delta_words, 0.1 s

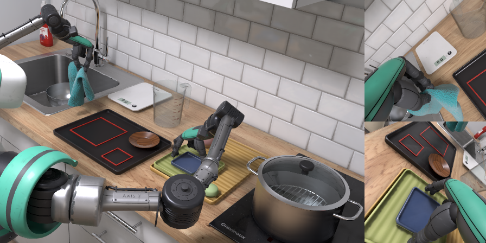R 86 740 1102, 0 100 -1, -79 0 62, 96, tips 15 -12 123, 24 106 124, 6 106 125, -10 40 66, -21 39 60. L -299 594 1418, 0 100 0, -72 0 -70, 2, tips 9 -34 124, 23 -49 125, 5 -54 125, -10 -43 56, -22 -42 51. Base. Camera 779, 4 48 88, 100 -8 0

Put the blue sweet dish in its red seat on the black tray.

R down 8 tipaway 0 close 1t500500500m500499500r500501499l500500500 L right 0 close 2t508476492i497509496m500512494r500500500l500500501 B500500500
